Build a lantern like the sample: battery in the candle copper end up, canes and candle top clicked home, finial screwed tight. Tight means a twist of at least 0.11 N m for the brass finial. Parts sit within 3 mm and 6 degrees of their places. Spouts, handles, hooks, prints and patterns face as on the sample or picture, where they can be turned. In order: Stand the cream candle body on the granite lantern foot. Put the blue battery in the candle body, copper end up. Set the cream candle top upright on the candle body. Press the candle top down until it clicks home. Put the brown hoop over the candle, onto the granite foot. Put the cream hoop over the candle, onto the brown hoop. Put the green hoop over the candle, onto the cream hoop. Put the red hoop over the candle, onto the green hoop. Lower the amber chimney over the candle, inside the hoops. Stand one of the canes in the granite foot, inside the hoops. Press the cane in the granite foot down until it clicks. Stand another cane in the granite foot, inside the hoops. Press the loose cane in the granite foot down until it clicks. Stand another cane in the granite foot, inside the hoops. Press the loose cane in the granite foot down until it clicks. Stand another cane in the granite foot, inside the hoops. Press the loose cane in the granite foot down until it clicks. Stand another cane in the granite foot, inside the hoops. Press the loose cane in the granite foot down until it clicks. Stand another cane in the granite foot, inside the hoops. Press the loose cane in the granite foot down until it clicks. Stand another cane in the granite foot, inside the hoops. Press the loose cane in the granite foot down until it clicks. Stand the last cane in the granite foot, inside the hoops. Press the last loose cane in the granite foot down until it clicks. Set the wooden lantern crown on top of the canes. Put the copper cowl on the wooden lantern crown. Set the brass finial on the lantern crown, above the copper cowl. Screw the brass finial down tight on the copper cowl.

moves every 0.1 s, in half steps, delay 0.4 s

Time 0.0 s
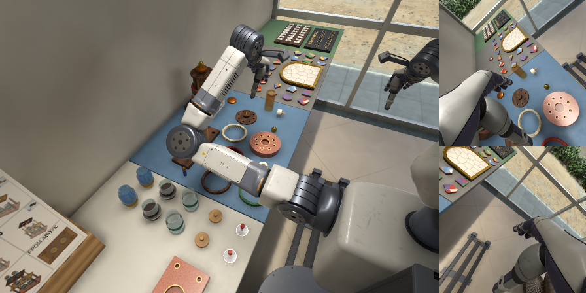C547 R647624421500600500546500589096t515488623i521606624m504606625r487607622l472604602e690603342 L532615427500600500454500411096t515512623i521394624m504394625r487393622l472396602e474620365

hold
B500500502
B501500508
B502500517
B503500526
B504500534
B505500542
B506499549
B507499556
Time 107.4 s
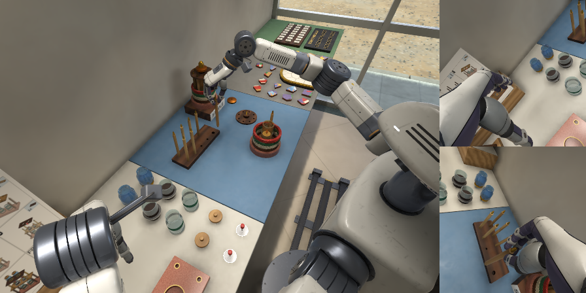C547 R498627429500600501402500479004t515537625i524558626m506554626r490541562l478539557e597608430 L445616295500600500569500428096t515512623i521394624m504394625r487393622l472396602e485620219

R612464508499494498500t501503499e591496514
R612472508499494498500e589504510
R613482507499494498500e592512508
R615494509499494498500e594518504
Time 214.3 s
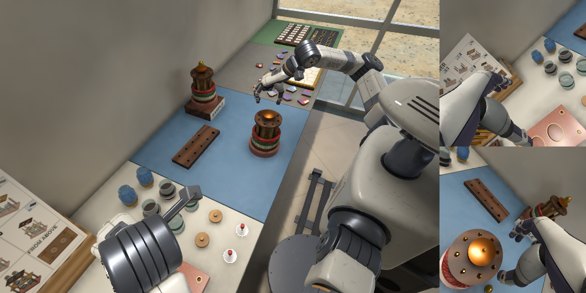C547 R546642444500600499402500518064t515507624i524586625m506586625r490540564l479540557e645622464 L460616289500600500581500441096t515512623i521394624m504394625r487393622l472396602e513621222

R548592522503474500500
R539600514500480500500
R527602507500488500500
R513600505500494500500
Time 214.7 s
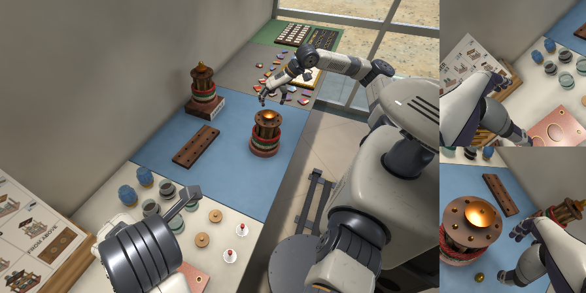C547 R555656453500600500400500494064t515507624i524586625m506586625r490540566l478539559e658628460 L460616289500600500581500441096t515512623i521394624m504394625r487393622l472396602e513621222

R503586500
R500562500
R500534500
R502514499
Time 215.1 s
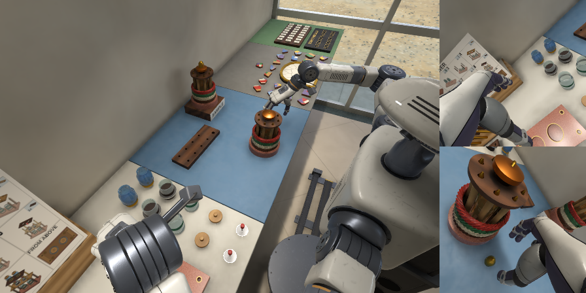C547 R561676455500600500401500484064t515507624i524586625m506586625r490540566l478540559e666631457 L460616289500600500581500441096t515512623i521394624m504394625r487393622l472396602e513621222

hold
R500500500
hold
Rt500505500i500495500m500495500
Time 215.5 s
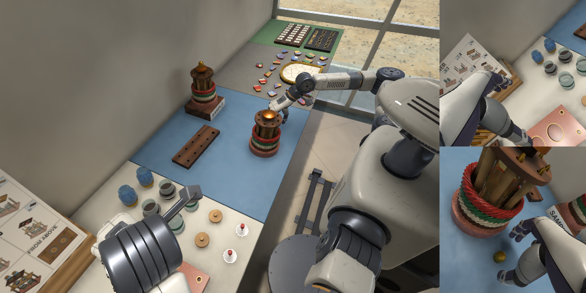C547 R561685455500600500401500483064t515507624i524586625m506586625r490540566l478540559e666633457 L460616289500600500581500441096t515512623i521394624m504394625r487393622l472396602e513620222

R500504500
R500510500t500505500i500495500m500495500
R500516500t500504500i500495500m500495500
R500518500t499504500i500495500m500495500
R500520500t499504500i500495500m500495500
R500522500t500504500i500495500m500495500
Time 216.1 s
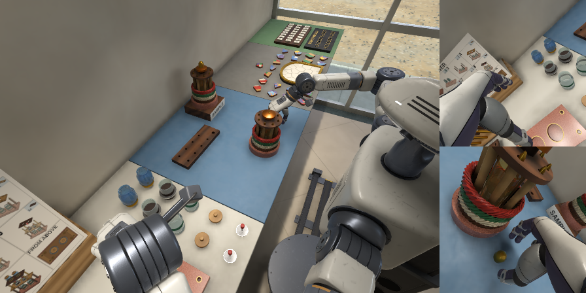C547 R561685455500600500401500483056t515511624i524582625m506582625r490540566l478540559e666633457 L460616289500600500581500441096t515512623i521394624m504394625r487393622l472396602e513620222

R500522500t500504500i500495500m500495500
R500520500t500504500i500495500m500495500
R500518500t500504500i500495500m500495500
R500514500t500504500i500495500m500495500
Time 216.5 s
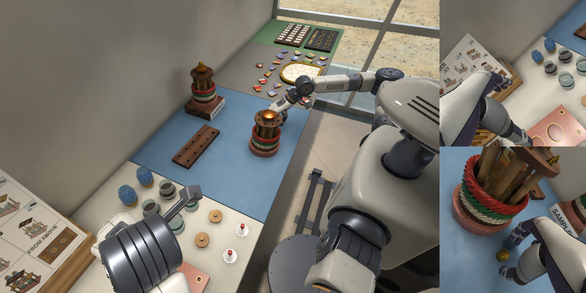C547 R561689455500600500401500483044t515516624i524575625m506575625r490540566l478540559e666633457 L460616289500600500581500441096t515512623i521394624m504394625r487393622l472396602e513620222

R500510500t500504500i500495500m500495500
R500506500t500505500i500495500m500495500
R500504500t500505500i500495500m500495500
Rt500505500i500495500m500495500
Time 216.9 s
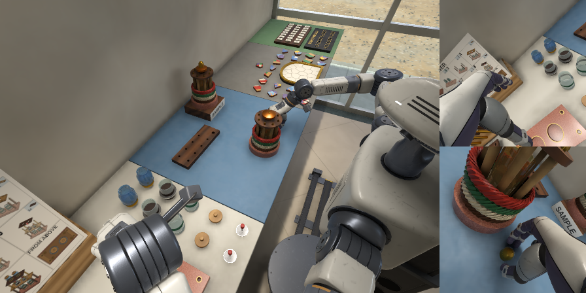C547 R561693455500600500401500483035t515520624i524570625m506570625r490540566l478540559e666634457 L460616289500600500581500441096t515512623i521394624m504394625r487393622l472396602e513620222

Rt500505500i500495500m500494500
Rt500505500m500494500
Rt500504499i500498499m500499499
Rt501509498i499497499m500498498r500500498l501500499
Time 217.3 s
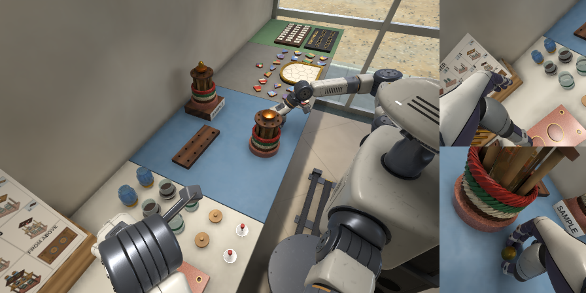C547 R561694455500600500401500483023t515525624i524564625m506564626r490540566l478540559e666634457 L460616289500600500581500441096t515512623i521394624m504394625r487393622l472396602e513620222

Rt501514496i499495498m500495497r500500497l501500497
Rt501514496i499494498m500494497
Rt501514496i499492498m500493497r500500497l501500497
R500494500r500500497
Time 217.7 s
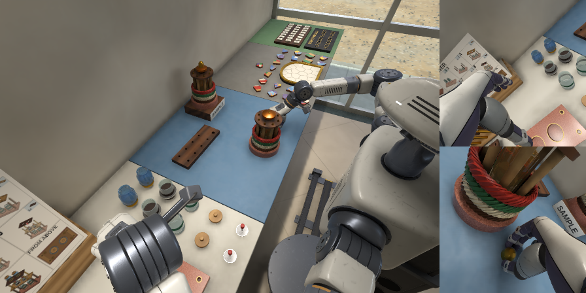C547 R561694455500600500401500483020t515526625i524561626m506561626r490540566l478540559e666634457 L460616289500600500581500441096t515512623i521394624m504394625r487393622l472396602e513620222

R500480500l500500498e498492501
R500456500r500500497l500500498e500486500
R499428498e504484499
R500406500r500501497l500501498e502486499
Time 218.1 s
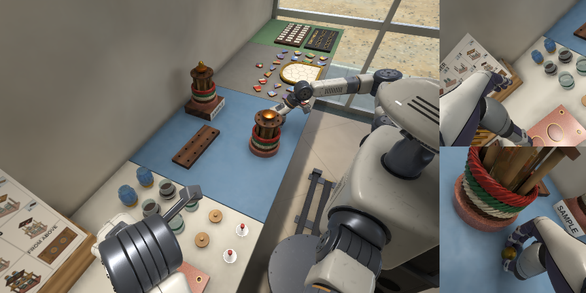C547 R561694455500600500401500483018t515528624i524561626m507561625r490540562l479540556e666634457 L460616289500600500581500441096t515512623i521394624m504394625r487393622l472396602e513620222

R500392500e500484503
R498388497500498500500
R494388492500492500500r500501498l500501498
R490394483499482498500
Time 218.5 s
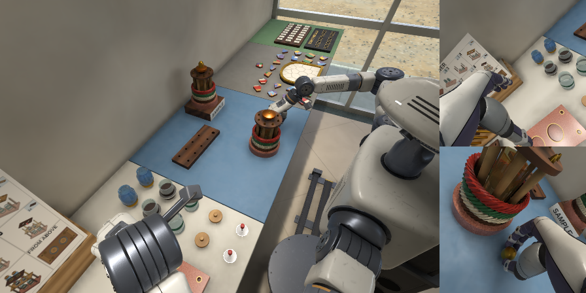C547 R561684455500600500401500483018t515528624i524561626m507561625r490540559l479540554e666632457 L460616289500600500581500441096t515512623i521394624m504394625r487393622l472396602e513621222

R482396471499470498500
R473404458499458498500r499502499
R466416448500446500500
R463432441500440500500e412480521
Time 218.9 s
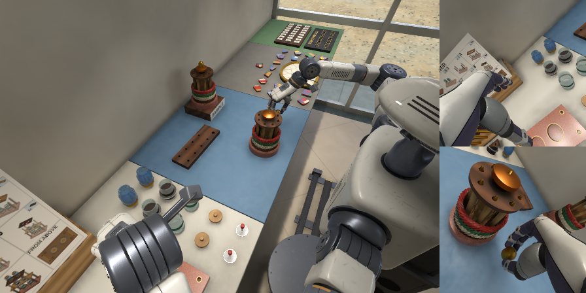C547 R561662454500600500402500480018t515528624i524561626m507561625r490541557l478541551e663629459 L460616289500600500581500441096t515512623i521394624m504394625r487393622l472396602e513620222

R460450438500436500500e408476516
R460466438500438500500
R463482441500440500500
R468494449500450500500
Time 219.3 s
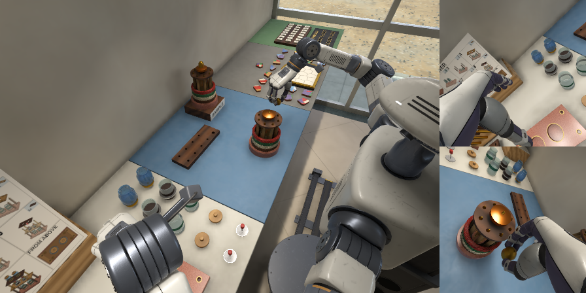C547 R555643446500600500413500451018t515528624i524561626m507561625r490543556l478542551e648625463 L460616289500600500581500441096t515512623i521394624m504394625r487393622l472396602e513620222

R479506464499464498500
R489510481499480498500
R497508492498492501500
hold
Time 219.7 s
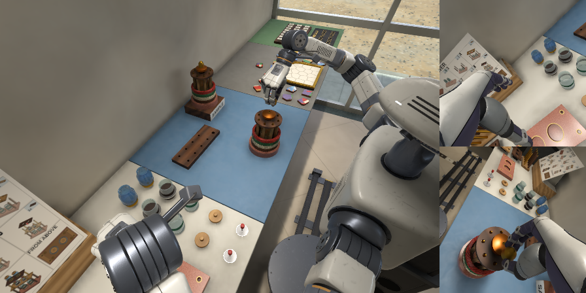C547 R548637433500600500441500419018t515528624i524561626m507561625r490543556l478542551e630623465 L460616289500600500581500441096t515512623i521394624m504394625r487393622l472396602e513620222

hold
hold
hold
R500504500
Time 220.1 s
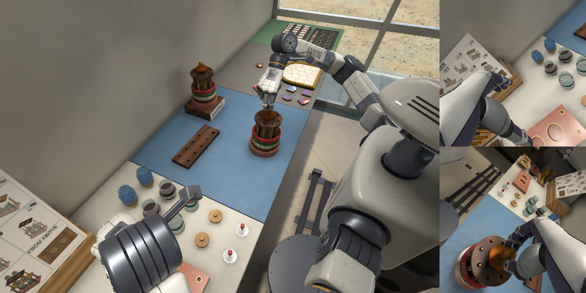C547 R546639430500600500452500412018t515528624i524561626m507561625r490543556l478542551e627624465 L460616289500600500581500441096t515512623i521394624m504394625r487393622l472396602e513620222

R500508500
R500512500
R500510500
R500510500
R500510500
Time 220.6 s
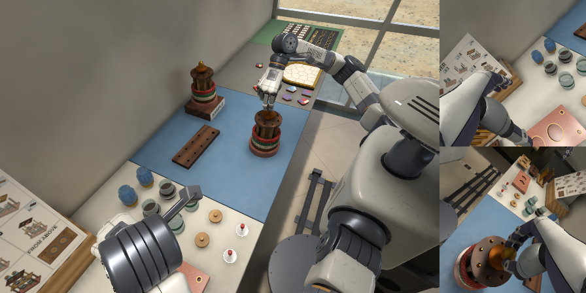C547 R546639430500600500452499412018t515528624i524561626m507561625r490543556l478542551e627624465 L460616289500600500581500441096t515512623i521394624m504394625r487393622l472396602e513620222

R500510500
R500510500
R500510500
R500510500
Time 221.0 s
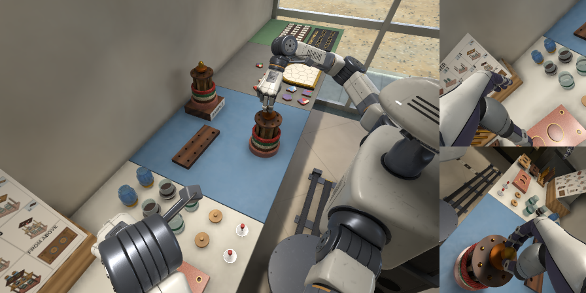C547 R546641430500600500452499412018t515528624i524561626m507561625r490543556l478542551e628625465 L460616289500600500581500441096t515512623i521394624m504394625r487393622l472396602e513620222

R500500500
Rt502514497i498492497m499494498
hold
hold
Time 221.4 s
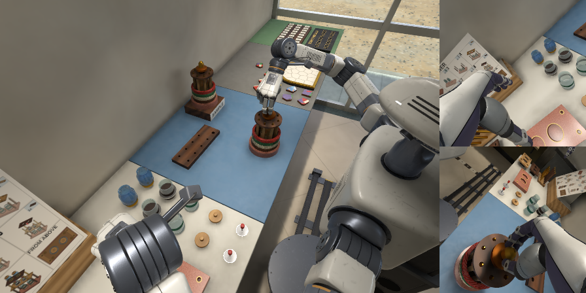C547 R546643430499600500452499412018t515528624i524561626m507561625r490543556l478542551e628626465 L460616289500600500581500441096t515512623i521394624m504394625r487393622l472396602e513620222

hold
hold
R498500501502522499500
R498500501502548499500t503517495i498491497m500492497
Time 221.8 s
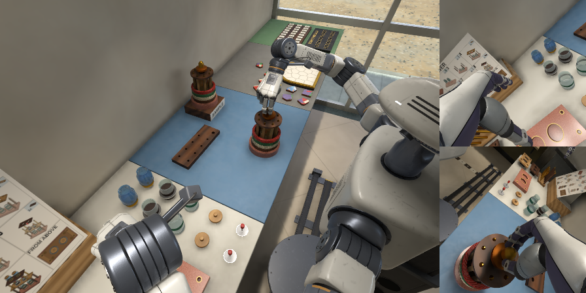C547 R546643429500600500452500412018t515528625i524561625m506561625r490543556l478542551e628626465 L460616289500600500581500441096t515512623i521394624m504394625r487393622l472396602e513621222

R500500503500582500500t503518495i498490497
R500500503500604500500
R501500502500616500500
R500502500500618500500e534472496
R500502500498616501500
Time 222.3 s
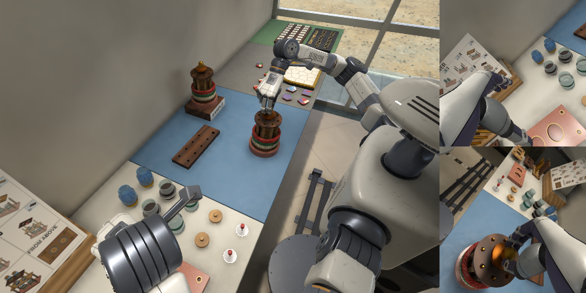C547 R545643430500600501434501425018t516528625i524561625m506560625r490543556l478542551e634625465 L460616289500600500581500441096t515512623i521394624m504394625r487393622l472396602e513620222

R500500500500616500500t501518494
R500502500500616500500
R498502501500624500500e413454496
R500502500500628500500e396436486
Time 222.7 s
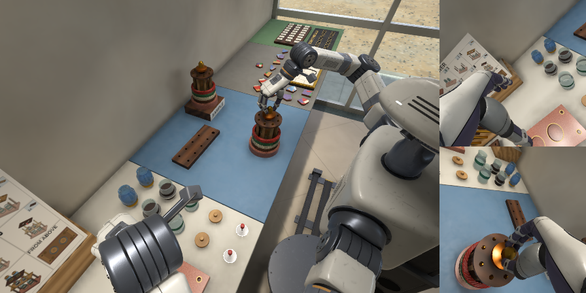C547 R546643430501600500400501493017t516528625i524561626m506560625r490543556l478542551e641620464 L460616289500600500581500441096t515512623i521394624m504394625r487393622l472396602e513620222

R499502498500628497500e399398469
R499502498500626497500e410368446
R500500500500630497500e421352424
R502500499500630497500e428356406
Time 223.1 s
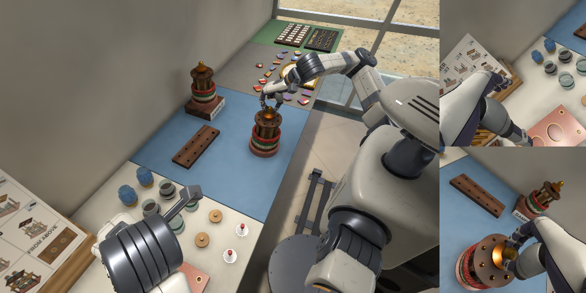C547 R546643430499600499427500568017t516528624i524561626m506560625r490543556l478542551e626611463 L460616289500600500581500441096t515512623i521394624m504394625r487393622l472396602e513620222

R502500499499628496500e434368390
R502498499500630497500e438394392
R500496500500628500500e442434411
R500496500500602500500
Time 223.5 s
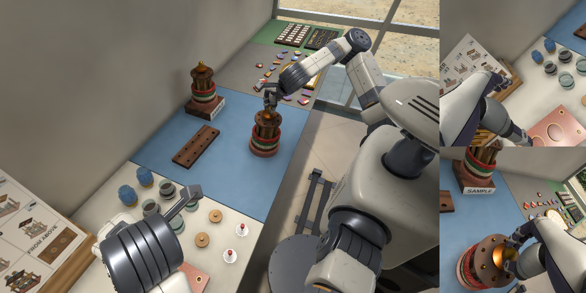C547 R546643430499600500504500600017t515528624i524561626m506561625r490543556l478542551e611585450 L460616289500600500581500441096t515512623i521394624m504394625r487393622l472396602e513620222

R500496500500554500500
hold
hold
R499498498
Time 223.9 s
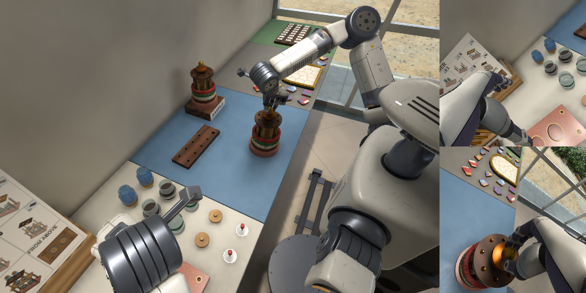C547 R546643430500600500580500560018t515528624i524561626m506561625r490543556l478542551e600570433 L459616289500600500581500441096t515512623i521394624m504394625r487393622l472396602e513620222

Rt501513497i499492498m500494498
R499498498498496501500t500505499i500497499m500498499
R499498498498488501500t500499500i500501500m500501500
R499498498500468500500t500497500i499503500m500503500
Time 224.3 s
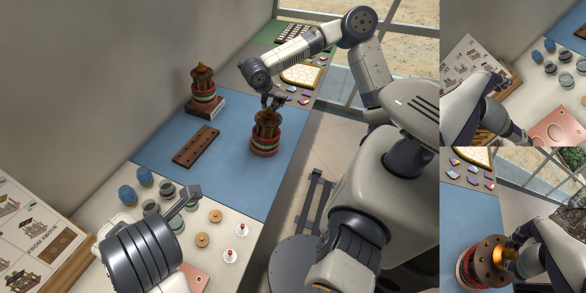C547 R546643430500600500587500549018t515528624i524561626m506561625r490543556l478542551e599570433 L460616289500600500581500441096t515512623i521394624m504394625r487393622l472396602e513620222

R497500500500446500500t500495500i499505500m500505500e520492500
R500500500500416500500t500495499i499507499m500508499r500498504l500499504
R500500500500392500500t500499500i500506499m500507499r500499504l500499503
R501500502500376500500i500503500m500503500r500498507l501498506e580506539
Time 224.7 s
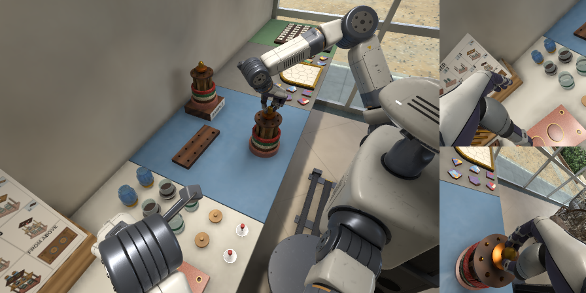C547 R546642430500600500584500554021t515527624i524563626m506562626r490543556l478542551e600570433 L460616289500600500581500441096t515512623i521394624m504394625r487393622l472396602e513620222

R501502502500374500500r500499504l500500503
R501500502500374500500t500501500i500499500m500499500r500500503l500500503e604534556
R500500500500376500500m500499500r500500502l500500502
R500500500498374501500r500500502e615572561
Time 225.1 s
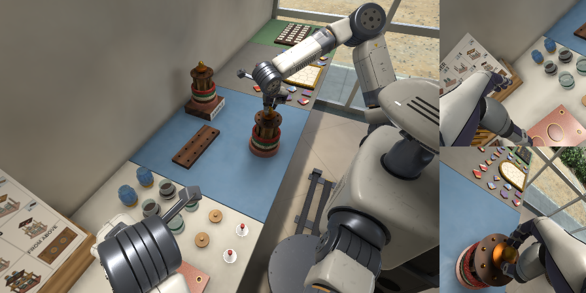C547 R546643430500600500528500596032t515523624i523570625m506570625r490542560l478540554e611570438 L459616289500600500581500441096t515512623i521394624m504394625r487393622l472396602e513620222

R500502500498376501500r500500502
R501502502498384501500r500500502l501500501
R501502502500390500500e573582534
R500502500500398500500r500499501
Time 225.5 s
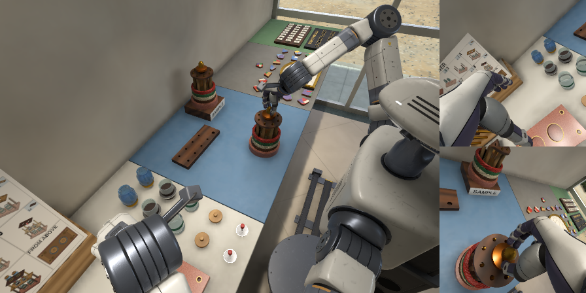C547 R546643430501600500454500589030t515524624i523569625m506569625r490541564l478540558e631580449 L460616289500600500581500441096t515512623i521394624m504394625r487393622l472396602e513621222

R498500501498398501500l500499501e529570523
R498500501498398501500e502584530
R500502503498396501500e475584530
R500504503500394500500e454578528
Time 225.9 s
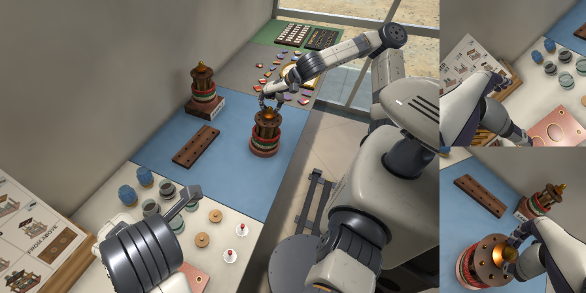C547 R546643430501600500404501530030t515524624i523569625m506569625r490541566l479540559e646595456 L460616289500600500581500441096t515512623i521394624m504394625r487393622l472396602e513621222

R498502501500388500500
R499500498500382500500
R499500498498412501500
R499500498498458501500
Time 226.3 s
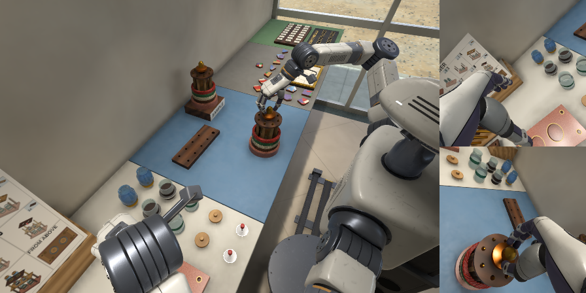C547 R546643430500600500408500460030t515524624i523569625m506569625r490540566l478539560e643611462 L460616289500600500581500441096t515512623i521394624m504394625r487393622l472396602e513620222

R502500499500490500500
hold
hold
R498502501502506499500t500505500i500495500m500495500
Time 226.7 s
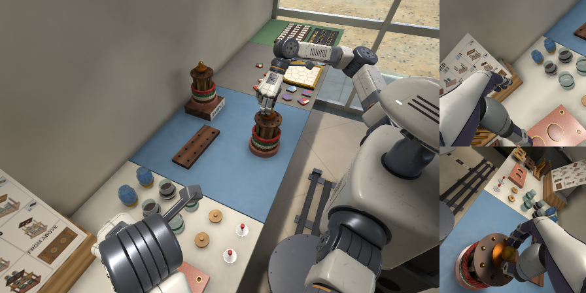C547 R545643430500600500452500412030t515524624i523569625m506569625r490540566l478539560e632615464 L459616289500600500581500441096t515512623i521394624m504394625r487393622l472396602e513621222

R500502503500510500500
R501500502500512500500i500495500m500495500
R500498500500514500500t500504500i500495500m500495500
R500500500500522500500t500499500i501500500m500495500
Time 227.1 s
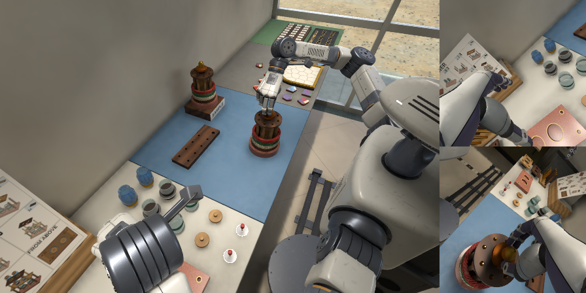C547 R546643430500600500453500412030t515524624i523569625m506569625r490540566l478539560e632615464 L460616289500600500581500441096t515512623i521394624m504394625r487393622l472396602e513621222

R500500500500538500500t500501500i500499500m500499500
R501500502500570500500t501508498i499496499m500498498r500500499l501501499e550490494
R503500500500596500500t501514496i499493498m500495497r500500497l501501497
R503500500500608500500t502514496i499493498
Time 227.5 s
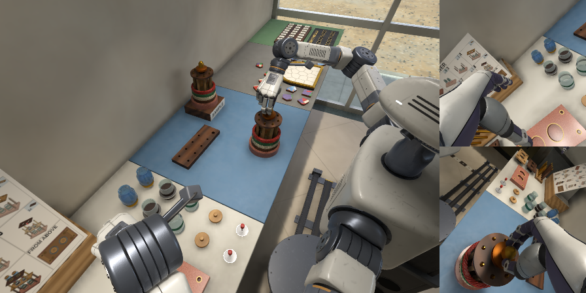C547 R546643430500600500445500416021t515528625i524564626m506563626r490540566l478539560e634615464 L460616289500600500581500441096t515512623i521394624m504394625r487393622l472396602e513621222

R500500497500608500500t503514496i499492497m500494498r500500497l501500497
R499500498500606500500t504515496i498491497m499493497r500500497e509468491
R499500498501606502500i498490497l501500498
R500500497503608500500t504516495i498491497r500500497l500500498
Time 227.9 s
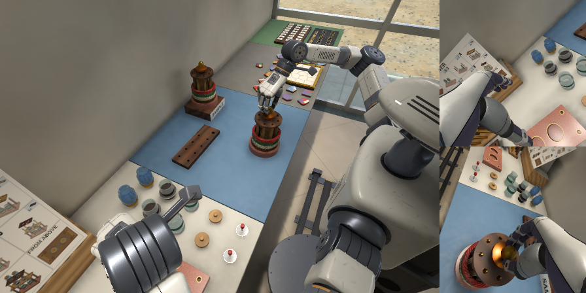C547 R546643430501600500407501462018t514530624i524564626m506562625r490540564l479540557e644613462 L460616289500600500581500441096t515512623i521394624m504394625r487393622l472396602e513621222

R499500498502612499500l500500498e434440491
R497500500500616500500r500501497l500500498
R497500500502624499500e393424474
R497500500502626499500r500501498l500501498e383426463
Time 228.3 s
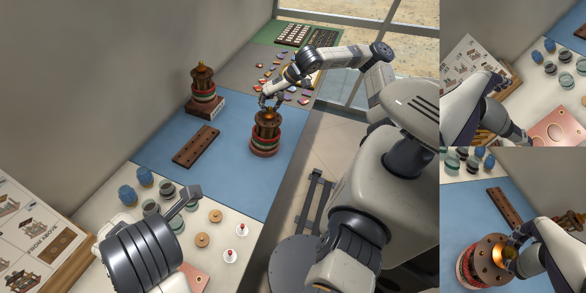C547 R546643430500600500406500534017t514530624i524564625m505561624r490540561l479540555e642606461 L460616289500600500581500441096t515512623i521394624m504394625r487393622l472396602e513620222

R496500498500626497500e391402438
R497500500500626497500e406386413
R497500500502628496500t505517495m501495498r500501499l500501499e416394403
R498500501502628496500e421428414
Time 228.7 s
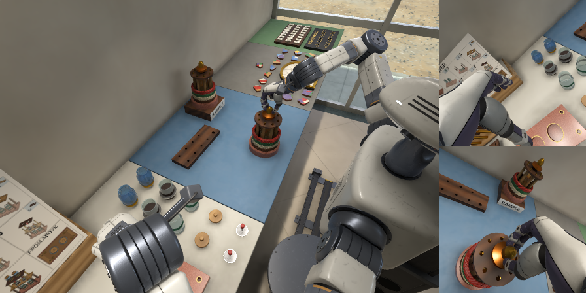C547 R546643430500600499451501587017t514530624i523563625m505561624r490541558l479540553e624593456 L460616289500600500581500441096t515512623i521394624m504394625r487393622l472396602e513620222

R498500501502626499500e429458432
R497500502502624499500t506517495r500501499e440468440
R497500502500584500500e461478456
R497500502499538498500
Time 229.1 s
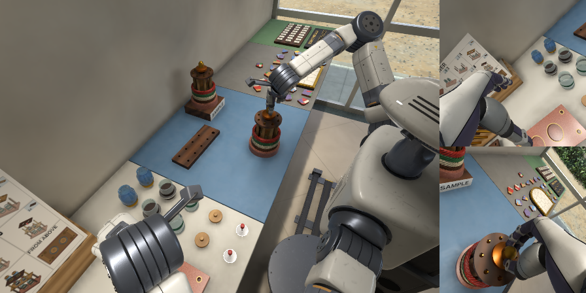C547 R546643430500600499545501589017t513530624i523563625m506561624r490542557l478541551e607574440 L460616289500600500581500441096t515512623i521394624m504394625r487393622l472396602e513620222

hold
hold
hold
R498500501500500500500
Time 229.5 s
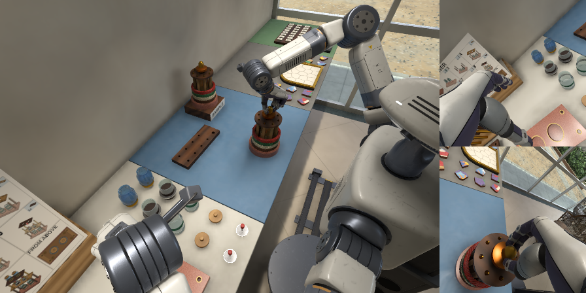C547 R546643430500600500587500550018t514530624i523563625m506561624r490542556l478541551e599569431 L460616289500600500581500441096t515512623i521394624m504394625r487393622l472396602e513620222

hold
hold
hold
R498502501500494500500t503511497i499494498m500497499
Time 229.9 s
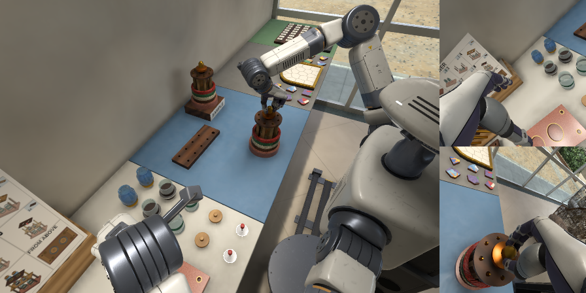C547 R546643430500600500587500549018t515530624i523563625m506561624r490542556l478541551e599569431 L460616289500600500581500441096t515512623i521394624m504394625r487393622l472396602e513620222

R498502501499486498500t501503500i500499500m500499500
R500502503499468498500t500498500i500501500m500502500
R500502503499446498500t500496500i500503500m500504500
R500502503500414500500i500504500m500504500
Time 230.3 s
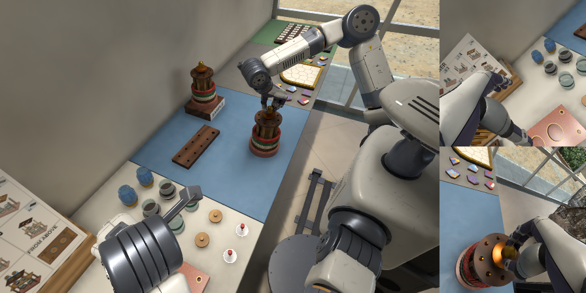C547 R546643430500600500587500549018t515530624i523564625m506561624r490542556l478541551e599569431 L460616289500600500581500441096t515512623i521394624m504394625r487393622l472396602e513620222

R500500500500390500500i500503500e559496524
R502500499500378500500m500503500r500499502l500499501
R502498499500376500500r500499504l500499503e591516545
R500500500500378500500t500499500m500502500r500499503
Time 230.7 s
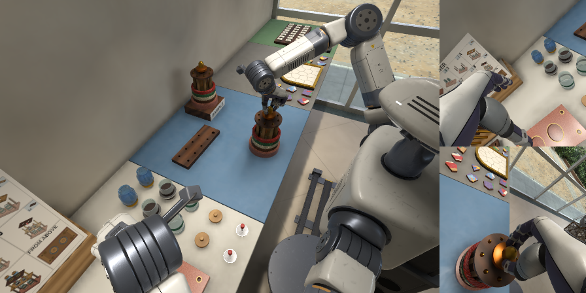C547 R546643430500600500564500577025t515526624i524567625m506565625r490542556l478541551e603569433 L459616289500600500581500441096t515512623i521394624m504394625r487393622l472396602e513620222

R498500501500376500500i500501500r500499506l501499506e609552560
R500500500500376500500m500501501
R500500500498378501500r500499504l500500503e610586557
R501500502498384501500r500500502l500500502
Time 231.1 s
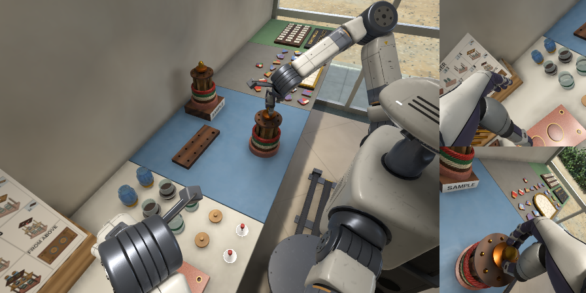C547 R546643430500600500485500599028t515525624i524568625m506568625r490541559l478540553e621572442 L460616289500600500581500441096t515512623i521394624m504394625r487393622l472396602e513621222

R500500503500390500500r500500502
R498500501500396500500
R498502501498398501500l501500501e524578527
R498500501498400501500e502586530
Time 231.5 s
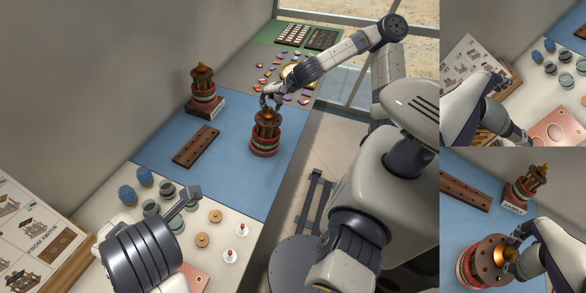C547 R546643430500600500411500546029t515525624i524569625m506569625r490540564l478540558e641587453 L460616289500600500581500441096t515512623i521394624m504394625r487393622l472396602e513621222

R500500503498398501500e475586530
R500502503499394498500e455572527
R501502502499386498500
R499500498500382500500
